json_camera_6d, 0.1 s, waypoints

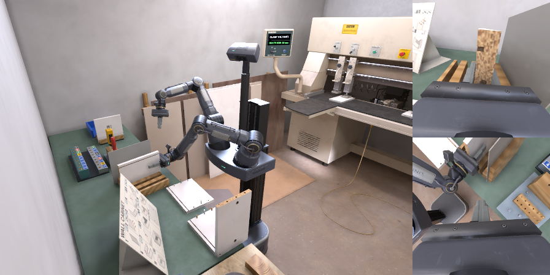R -325 -75 1741, -4 100 -8, -100 -3 9, 0. L -358 175 1569, -77 29 -57, -64 -32 70, 25. Base. Camera 946, -1 -90 -43
{"right": {"position": [-0.325, -0.075, 1.741], "rotation": [-0.085, -0.080, -0.993, -0.996, -0.031, 0.088], "gripper": 0.000}, "left": {"position": [-0.358, 0.175, 1.569], "rotation": [-0.015, -0.901, -0.433, -0.641, -0.324, 0.696], "gripper": 0.025}, "base": [0.000, 0.000, 0.000]}

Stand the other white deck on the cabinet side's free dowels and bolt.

{"right": {"position": [-0.325, -0.075, 1.741], "rotation": [-0.085, -0.078, -0.993, -0.995, -0.036, 0.088], "gripper": 0.000}, "left": {"position": [-0.359, 0.174, 1.568], "rotation": [-0.013, -0.900, -0.435, -0.648, -0.324, 0.689], "gripper": 0.000}, "base": [0.000, -0.001, 0.000]}
